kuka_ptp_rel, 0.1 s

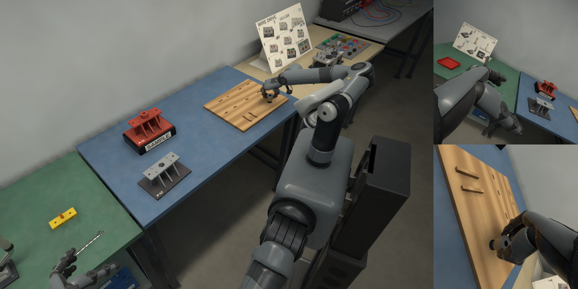R joints 93 132 -121 106 99 -25 -31, 389 -682 43, 6 -34 -94, 98 18 0, 28, tips 17 24 123, 25 69 125, 6 68 125, -13 40 59. L joints 7 64 44 76 -76 95 -158, 459 483 307, 12 -85 -51, -98 -19 9, 96, tips 17 13 122, 29 -106 123, 6 -107 125, -18 -107 121. Torso joints 615. Base. Camera 49 585 954, 34 -62 -70, -90 -44 -4

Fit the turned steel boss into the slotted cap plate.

R: PTP_REL {A1 0.02, A2 0.16, A3 0.40, A4 0.05, A5 0.07, A6 -0.45, A7 -0.04}
R: GRIP(13.0)
